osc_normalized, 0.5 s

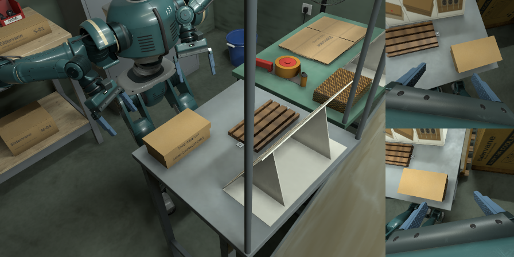R 345 -318 205, 45 22 -87, 43 -90 0, 110. L 333 4 205, 45 -20 -87, -41 -91 0, 110. Base. Camera 1148 -584 890, -61 40 -69, 63 77 -11

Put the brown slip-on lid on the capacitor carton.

done
